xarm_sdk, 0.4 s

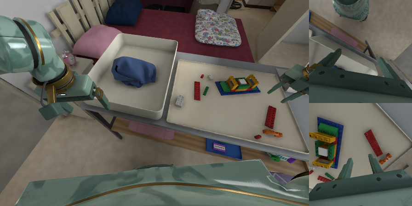R 394 -553 118, 0 1 -100, -86 -51 -1, 47. L 357 193 195, 0 0 -100, 0 100 0, 110. Base. Camera 169 -6 512, 51 -4 -86, -8 -100 0
right.set_servo_cartesian([394.1, -553.3, 118.1, -179.6, 0.6, -59.1])
right.set_gripper_position(365)
left.set_servo_cartesian([357.1, 192.7, 194.8, -179.9, -0.1, -180.0])
left.set_gripper_position(850)
base.move(0.0, 0.0, 0.0)

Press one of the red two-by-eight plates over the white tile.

right.set_servo_cartesian([345.4, -588.3, 65.7, -180.4, 0.6, -44.4])
left.set_servo_cartesian([357.0, 192.7, 194.8, -180.0, 0.0, -180.0])
base.move(0.1, 0.0, 0.0)
